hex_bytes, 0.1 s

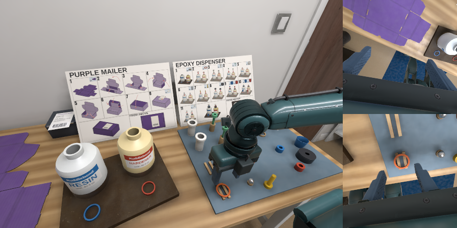R 154 400 245, 0 100 0, 96 0 29, 57. L -542 67 133, 0 100 0, 88 0 47, 110. Base. Head -19 36. Camera 490, 0 59 80, 100 0 0

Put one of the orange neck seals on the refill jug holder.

7F48098088008008007A4800800800800800800000800800800800800
